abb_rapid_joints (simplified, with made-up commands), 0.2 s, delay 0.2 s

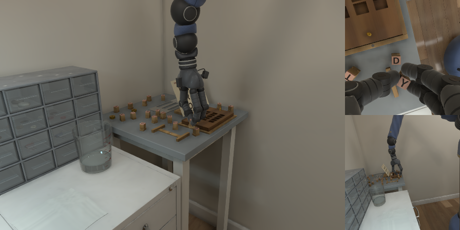R joints 16 129 -88 115 -24 18 -15, 75 -834 76, -9 9 -99, -18 98 11, 5, tips 0 -15 176, 15 7 175, -15 17 178. Torso joints 677. Base. Camera 445 -89 409, -34 -87 -36, -93 37 -1
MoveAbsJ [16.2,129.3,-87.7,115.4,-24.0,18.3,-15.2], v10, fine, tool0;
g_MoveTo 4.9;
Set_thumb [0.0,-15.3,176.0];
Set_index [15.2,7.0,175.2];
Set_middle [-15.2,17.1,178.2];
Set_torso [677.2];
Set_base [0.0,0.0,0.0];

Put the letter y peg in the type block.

MoveAbsJ [8.7,130.0,-87.5,115.4,-18.6,16.5,-52.4], v150, fine, tool0;
g_MoveTo 0.0;
Set_thumb [0.0,-6.3,172.0];
Set_index [15.2,5.4,174.8];
Set_middle [-15.2,3.7,173.5];
Set_base [0.1,0.0,0.0];
